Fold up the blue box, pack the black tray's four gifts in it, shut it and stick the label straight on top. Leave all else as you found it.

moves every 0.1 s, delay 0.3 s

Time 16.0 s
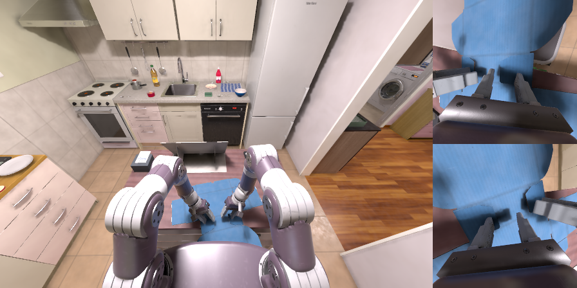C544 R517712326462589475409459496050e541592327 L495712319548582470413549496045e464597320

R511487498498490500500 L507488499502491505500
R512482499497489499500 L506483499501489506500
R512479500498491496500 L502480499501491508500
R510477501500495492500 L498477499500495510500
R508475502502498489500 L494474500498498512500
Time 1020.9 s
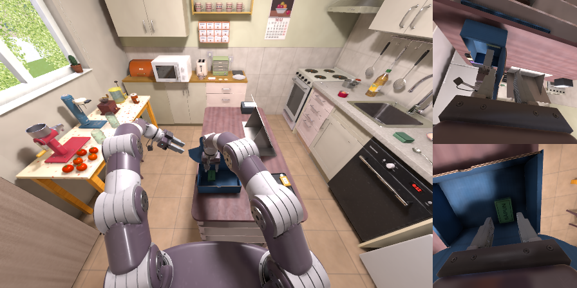C544 R497671376499600501400499501051e521580320 L459641388573568506492500600040e435577323

R554496486499498499497
R553496485500498499500
R553496486500498499497
R553497488
R553498490500498499500
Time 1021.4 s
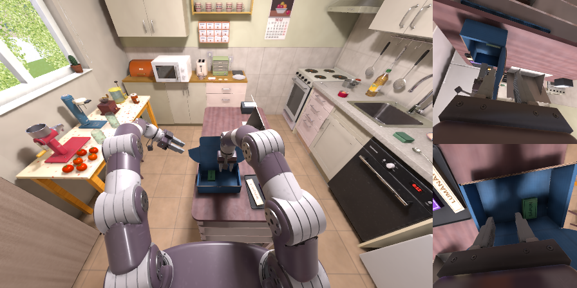C544 R520665370499600502400499498045e533568315 L459641388573568506492500600040e435577323

R554499493
R554500498499498499500
R554501502
R554502505500498499500
R554502505
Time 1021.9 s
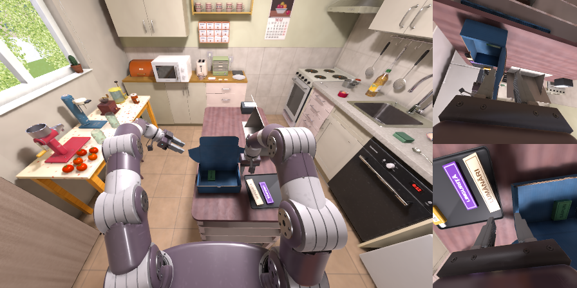C544 R547664365499600502400499495042e547561310 L459641388573568506492500600040e435577323

R554502505500498499500
R555502506
R555503506501498499500
R554503506
R552502505500499498500
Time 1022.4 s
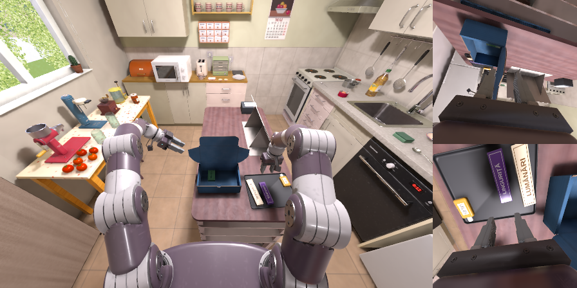C544 R576665367499600501400499492042e561564313 L459641388573568506492500600040e434577323

R545502505500499498500
R535502504
R520505502500499499500
R507507500
hold
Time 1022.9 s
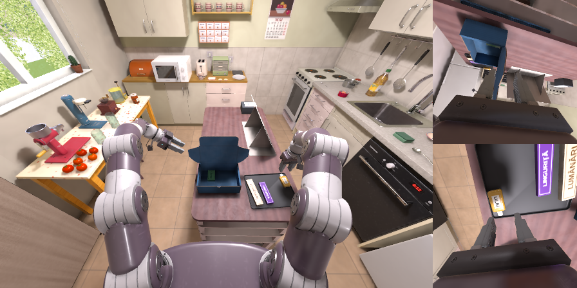C544 R602666370500600501401500490042e575572315 L459641388573568506492500600040e434577323

R499501499501500500500
hold
hold
hold
hold
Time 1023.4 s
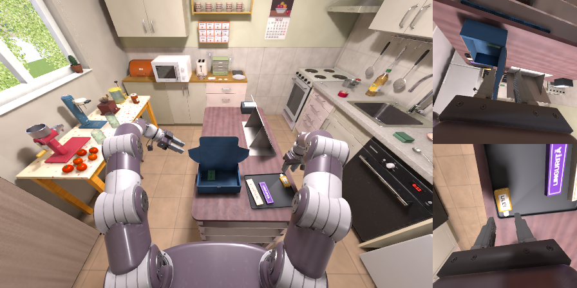C544 R605669370500600501401501489042e578575316 L459641388573568506492500600040e434577323

R499499499
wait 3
R500507496500500500503
R500517492499500500509
R501527488
R501531486499499500500
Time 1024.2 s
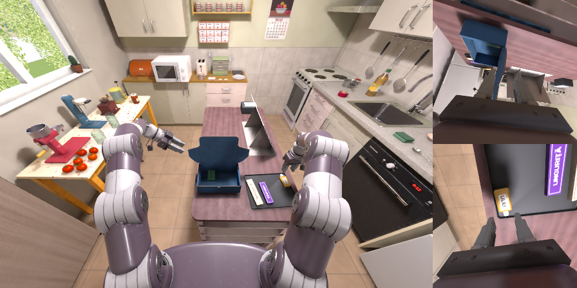C544 R605669371500600501401501489042e578575316 L459641388573568506492500600040e434577323

R501526490
R500517496
R499513499
R499511499
R500510499
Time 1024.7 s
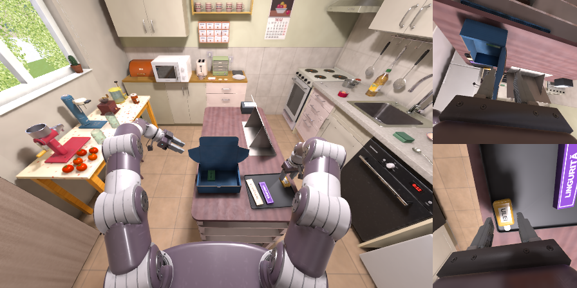C544 R605682366500600500401500488051e580580318 L459641388573568506492500600040e434577323

R500507499
R500503499
hold
hold
R499499499500500500497
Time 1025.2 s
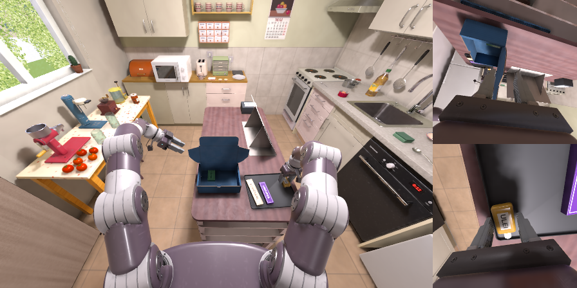C544 R605688366500600500401500488051e581584319 L459641388573568506492500600040e434577323

R499499499500500500496
hold
R500499499500500500497
hold
R500499499500500500497
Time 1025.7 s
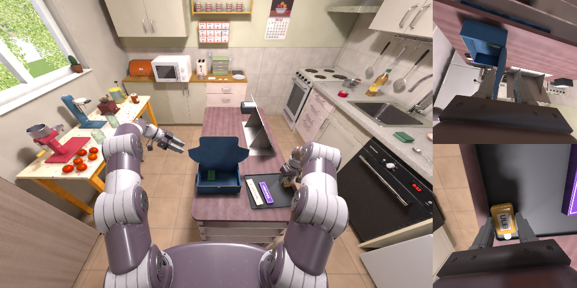C544 R605689366500600500401500488047e581584319 L459641388573568506492500600040e434577323

hold
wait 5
R500486499
R500472499
R499457499
R495450499
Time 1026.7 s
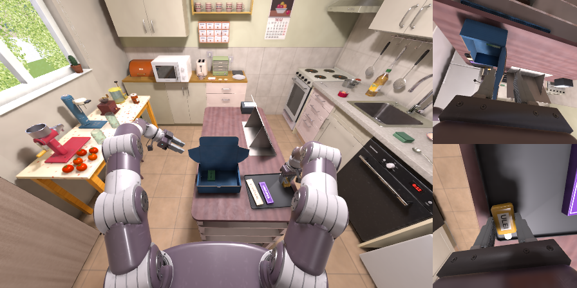C544 R605689366500600500401500488043e581585319 L459641388573568506492500600040e434577323

R481459499500501501500
R465474497
R453486497500502500500
R446493496499503500500
R443496496
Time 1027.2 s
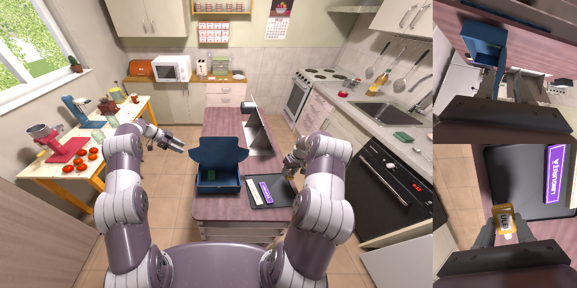C544 R602669366500600500401500489043e577572314 L459641388573568506492500600040e434577323

R442497496500502501500
R442497497500503501500
R443497496500503501500
R443497497500502501500
R443497499500502501500
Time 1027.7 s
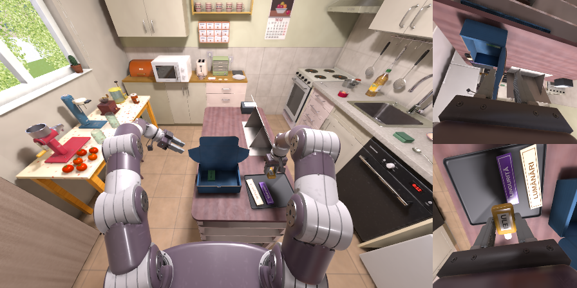C544 R575665365500600500400500492043e562564312 L459641388573568506492500600040e434577323

R444499504500502501500
R446501509500502501500
R448503516500503501500
R450504520
R457504519500502501500
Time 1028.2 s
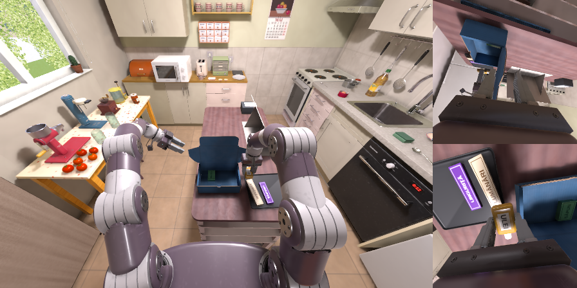C544 R544664366500600500400500497043e547562311 L459641388573568506492500600040e435577323

R466504515
R481502508
R494500502
hold
hold
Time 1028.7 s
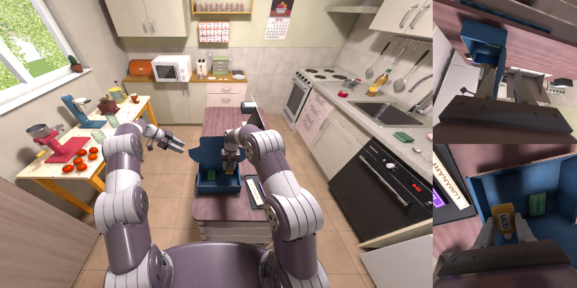C544 R521666375500600499400500501043e534571318 L459641388573568506492500600040e435577323

hold
hold
hold
R502499499
hold
hold
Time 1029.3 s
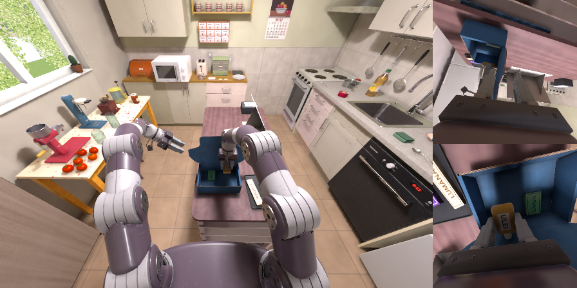C544 R519667376500600500400500501043e533571318 L459641388573568506492500600040e435577323

hold
R501511499
R502523499
R502534499
R501539500
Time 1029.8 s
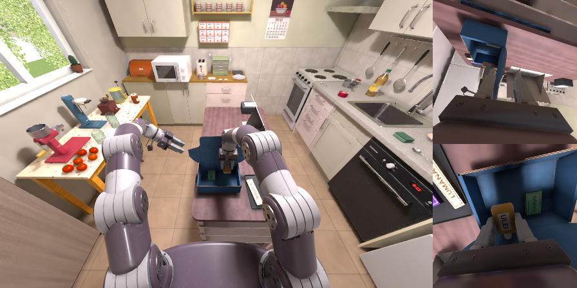C544 R519667376500600500400500501043e534571319 L459641388573568506492500600040e435577323

R501534499
R501523498
R501514499
R500510499501500500506
R500505499
